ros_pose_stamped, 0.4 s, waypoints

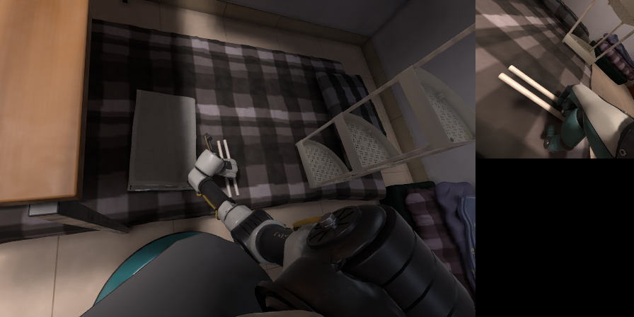R 345 -423 141, 0 0 -100, -42 -91 0, 28, tips 16 17 106, 16 77 108, 6 44 74, -10 40 66, -22 39 60. Base. Head -43 47. Camera 280 -57 1012, 7 -47 -88, -59 -73 34
pose: {position: {x: 0.3453, y: -0.4229, z: 0.1409}, orientation: {x: -0.976, y: 0.216, z: 0.002, w: 0.001}}
gripper: {position: 0.0281}
thumb: {thumb_x: 0.0156, thumb_y: 0.0174, thumb_z: 0.1064}
index: {index_x: 0.0161, index_y: 0.0771, index_z: 0.1081}
middle: {middle_x: 0.0058, middle_y: 0.0439, middle_z: 0.0744}
ring: {ring_x: -0.0100, ring_y: 0.0402, ring_z: 0.0661}
little: {little_x: -0.0215, little_y: 0.0389, little_z: 0.0598}
base: {forward: 0.0000, left: 0.0000, turn_left: 0.000}
head: {pan: -0.751, tilt: 0.813}

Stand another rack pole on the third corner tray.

pose: {position: {x: 0.3407, y: -0.4259, z: 0.1402}, orientation: {x: -0.975, y: 0.222, z: 0.003, w: 0.001}}
gripper: {position: 0.0282}
thumb: {thumb_x: 0.0155, thumb_y: 0.0171, thumb_z: 0.1062}
index: {index_x: 0.0162, index_y: 0.0772, index_z: 0.1080}
middle: {middle_x: 0.0057, middle_y: 0.0439, middle_z: 0.0746}
ring: {ring_x: -0.0101, ring_y: 0.0402, ring_z: 0.0656}
little: {little_x: -0.0213, little_y: 0.0389, little_z: 0.0599}
base: {forward: 0.0000, left: 0.0000, turn_left: 0.004}
